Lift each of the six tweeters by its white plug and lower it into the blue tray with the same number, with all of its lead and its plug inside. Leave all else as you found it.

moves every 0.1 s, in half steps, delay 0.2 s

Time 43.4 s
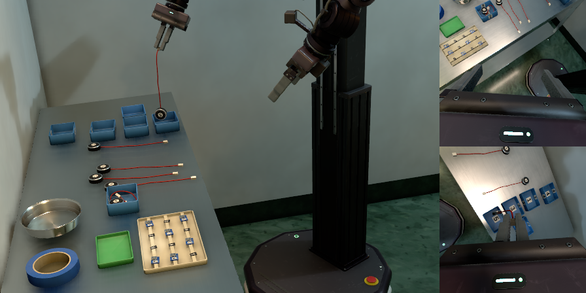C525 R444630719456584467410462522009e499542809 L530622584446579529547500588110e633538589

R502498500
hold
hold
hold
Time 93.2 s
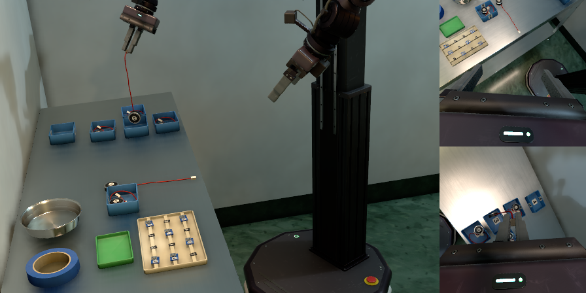C525 R420629713455582466411462526009e476533798 L530622584446579529547499588110e633538589

hold
hold
hold
hold
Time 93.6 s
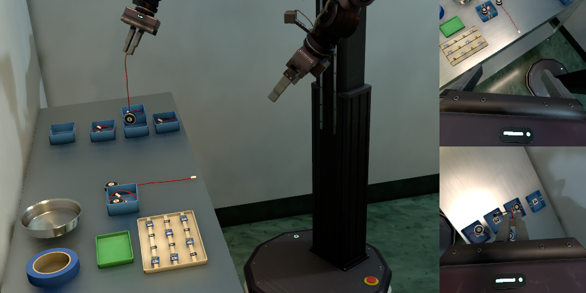C525 R420630714454582466411462526009e476533798 L530622584446579529547500588110e633538589

hold
hold
hold
hold
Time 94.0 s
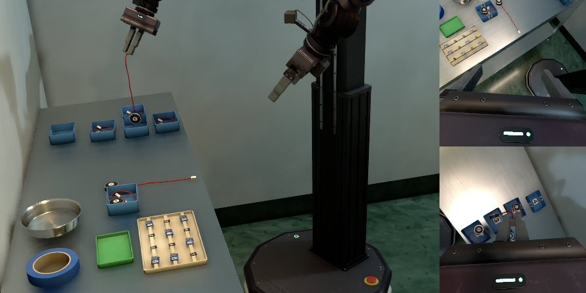C525 R420630714454582466411462526009e476533798 L530622584446579529547500588110e633538589

hold
hold
hold
hold
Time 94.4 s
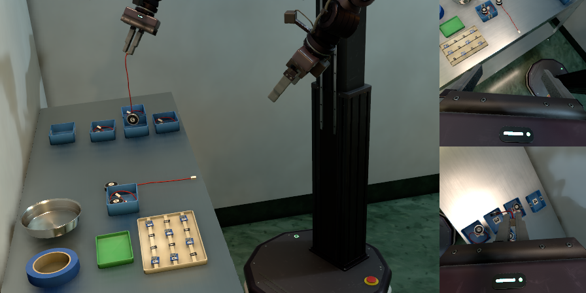C525 R420630714454582466411462526009e476533798 L530622584446579529547500588110e633538589

R502502500
R500526500500498502500
R498548500498496502500
R492548501493492508500
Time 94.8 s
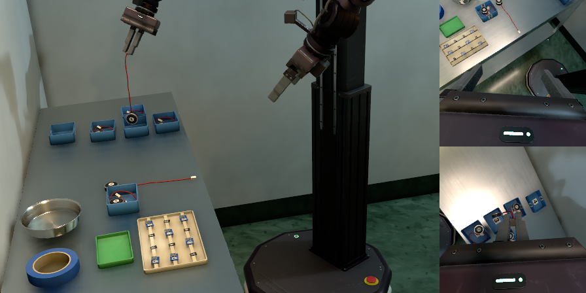C525 R420630714454582466411462526009e476533798 L530622584446579529547500588110e633538589

R483538513491490513500
R474532552495490512500
R471532590500494506500
R472542612502510500500
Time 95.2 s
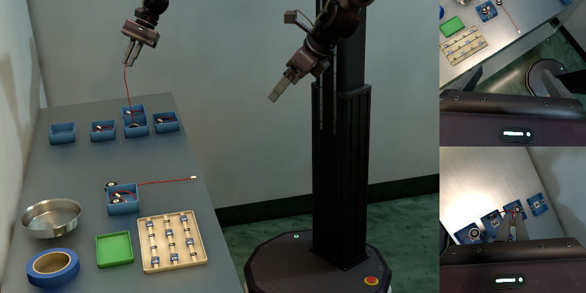C525 R418640714452579461412458523009e473537797 L530622584446579530547499588110e633538589

R476556619502526494500
R482570615499542490500
R490580608493554487500
R501582594491556489500
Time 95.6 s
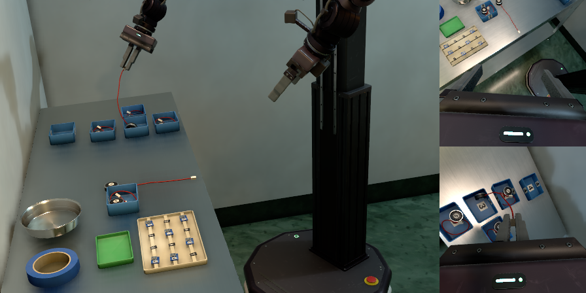C525 R412648734450578463414457526009e474534798 L530622584446579529547500588110e633538589

R515576575493550489500
R536550525495542486500
R560520474495536482500
R578502441489534481500
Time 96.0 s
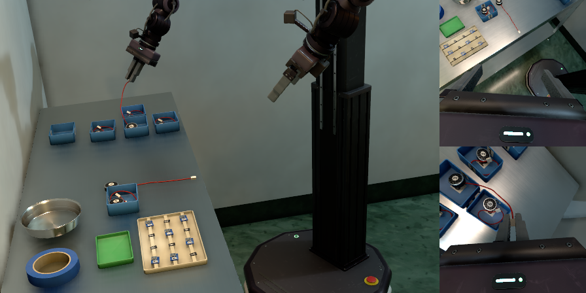C525 R411668758446582481429468562009e472542796 L530622584446579529547499588110e633538589

R587494430479536486500
R583492426471540490500
R574492423466544494500
R552494419462552495500
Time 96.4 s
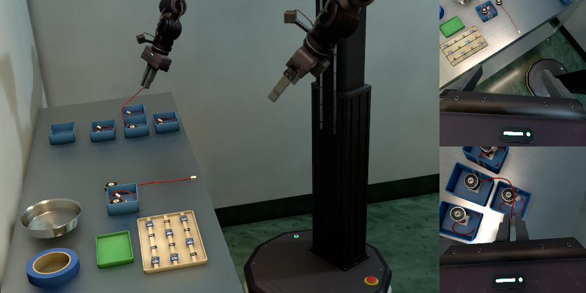C525 R427670747452587487446483582009e471544795 L530622584446579529547500588110e633538589

R530498418458560495500
R510506420458562495500e484554475
R499512426460562493500e482556469
R493516431465560491500e484556467
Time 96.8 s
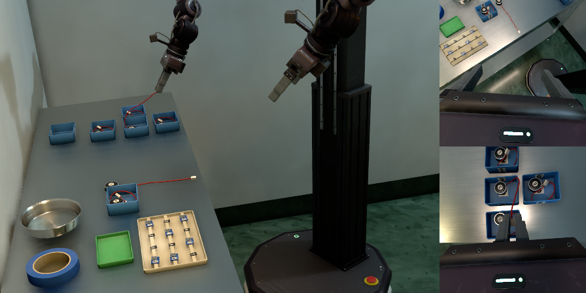C525 R438669729450584481483511598009e470551793 L530622584446579529547500588110e633538589

R496522438467554490500
R496524440469550488500
R496526444471546486500
R492526445469546484500
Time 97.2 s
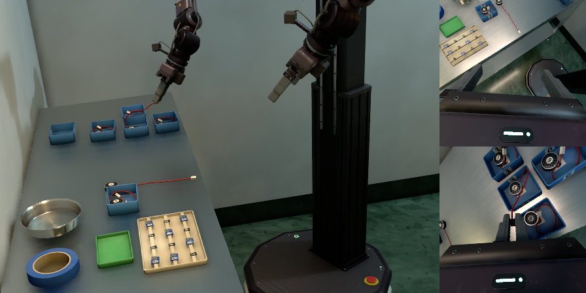C525 R437673714446582482527538588009e467563786 L530622584446579530547499588110e633538589

R488522449465546483500
R477516462461548483500
R462510475459550483500
R443502490459552483500
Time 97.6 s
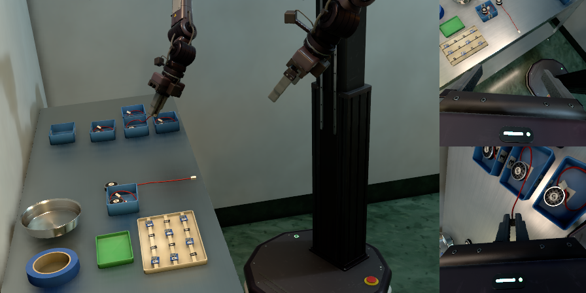C525 R435679701449584480560551561009e466573780 L530622584446579529547500588110e633538589

R432496499461552483500
R423492507465554483500
R423490513471556484500
R431486517473558484500
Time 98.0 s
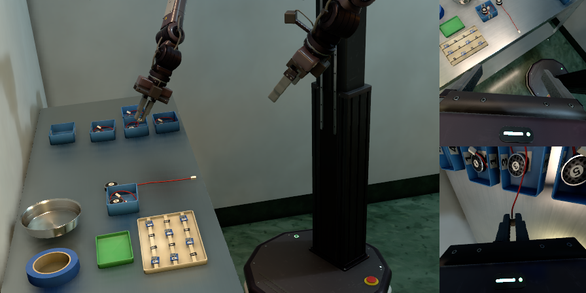C525 R423680698450583474583554515009e467576779 L530622584446579529547500588110e633538589

R443484518475558486500
R460486523475558488500e500504496
R478490528473556488500
R498494534469550488500
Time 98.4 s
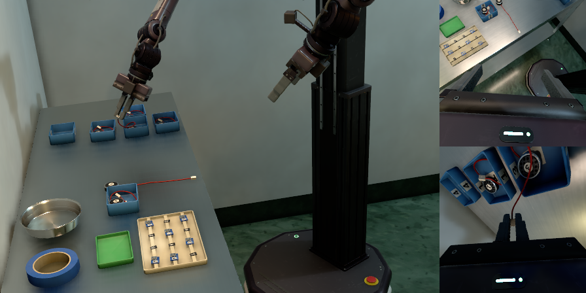C525 R407678701450584479584542467009e468578777 L530622584446579529547499588110e633538589

R513500539467546488500
R525514544465546485500
R533530544463548481500
R537544539466552475500
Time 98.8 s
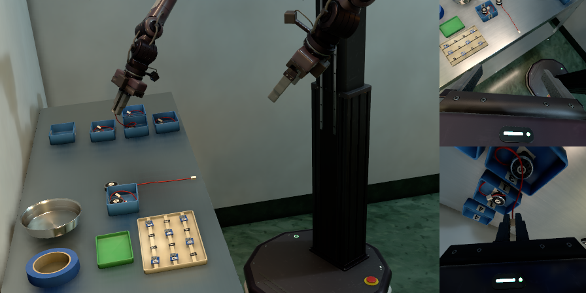C525 R406677708449584479567523429009e470577781 L530622584446579530547499588110e634538589

R540554535472556472500
R536554531484556471500
R528544528494554472500e509528483
R520526524496552478500
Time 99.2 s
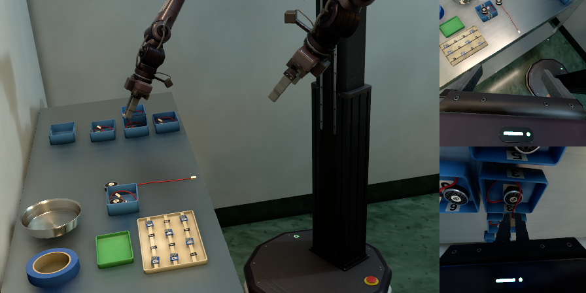C525 R414686716456587477534492406009e475579785 L530622584446579529547500588110e633538589

R513512519495548486500
R509504513497530492500
R504500504500510498500
hold
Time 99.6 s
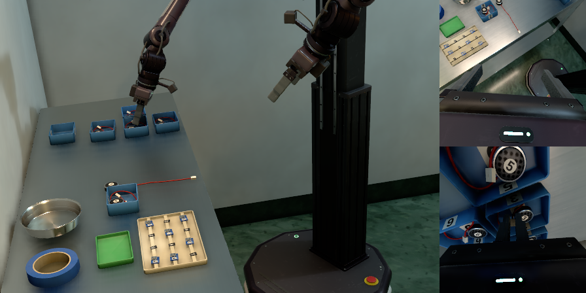C525 R418693721463592487497485401009e478584783 L530622584446579529547499588110e633538589

R500498500
hold
hold
hold
R502498500
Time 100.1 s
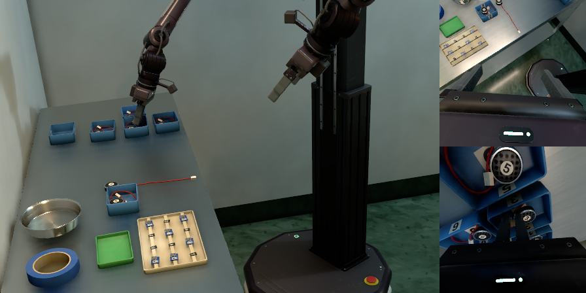C525 R418693722464593490488485402009e478584782 L530622584446579529547499588110e633537589

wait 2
R500498500500500500510
R500498500500500500509
hold
R502500502
hold
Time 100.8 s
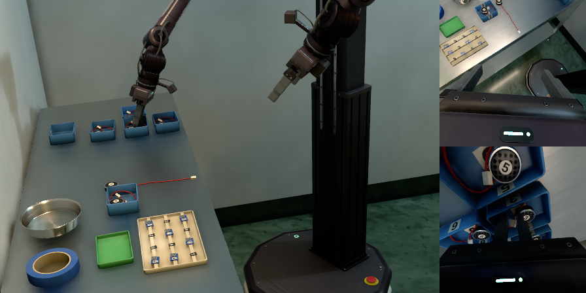C525 R418693721464593490489485402016e478584782 L530622584446579529547500588110e633537589

hold
hold
hold
hold
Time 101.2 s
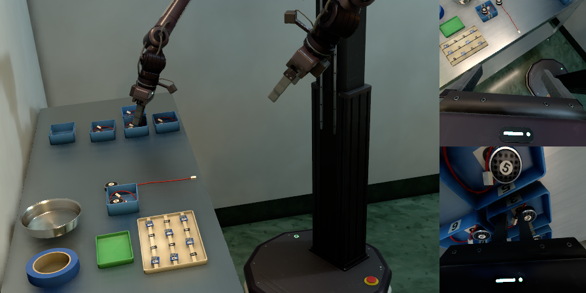C525 R418693722464593490489485402018e478584782 L530622584446579529547500588110e633537589

R502474500
R502448500500496500500
R500428502506480504500
R502418496513458509500
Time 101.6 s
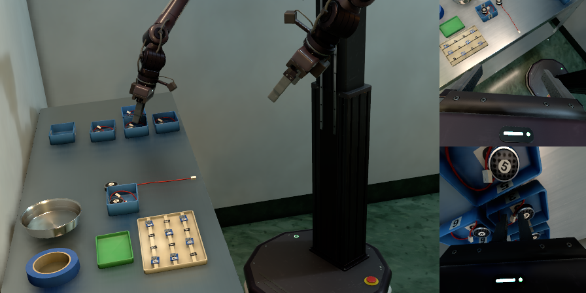C525 R418689721464593490489485402018e478583783 L530622584446579530547499588110e633538589

R514414479523432516500
R525420458528410522500
R537444436530402526500
R546470419530400530500
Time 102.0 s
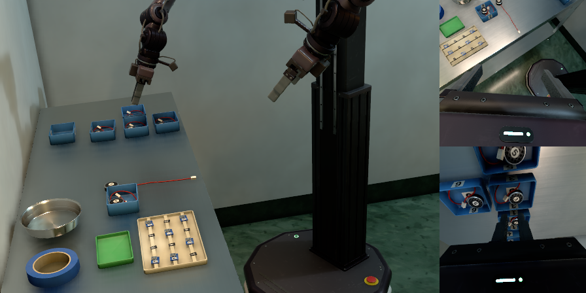C525 R420672718461591487530499405018e474571789 L530622584446579529547500588110e633537589

R552488412532402532500
R552494412532406532500
R552496412534410532500e488538465
R554498412536414535500
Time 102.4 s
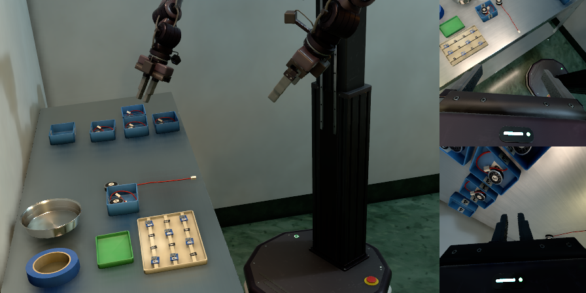C525 R430666700455586476583531453018e472570788 L530622584446579529547499588110e633538589

R552498414536420533500
R554498414538426531500
R554498414540434531500
R554498416542440529500
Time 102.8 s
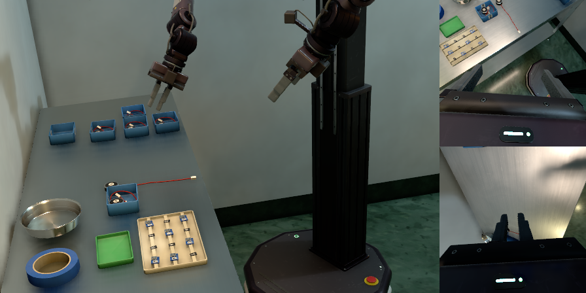C525 R441665680452582469581555521018e470578779 L530622584446579529547499588110e633538589

R552498417544446525500
R554500420547452521500
R554500420547456517500
R554498420547458513500
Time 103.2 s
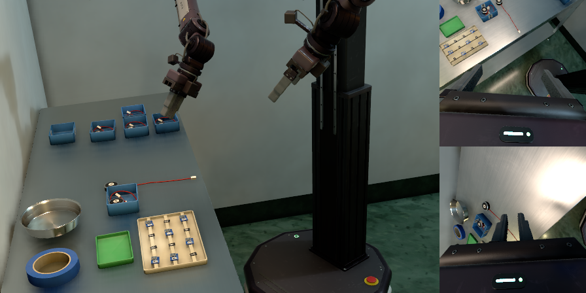C525 R453665661448582475549553569018e466588761 L530622584446579529547500588110e633538589

R554498422545458509500
R556500424546458507500
R551500429542462505500
R545498435534466504500
